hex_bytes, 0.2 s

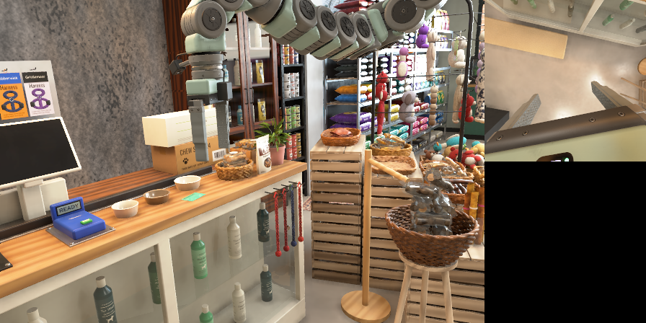R -70 153 749, 0 100 0, 31 0 95, 110. Base. Camera 607, -2 24 97, 100 6 0

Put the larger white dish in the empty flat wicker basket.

800800800800800800000952A747FA
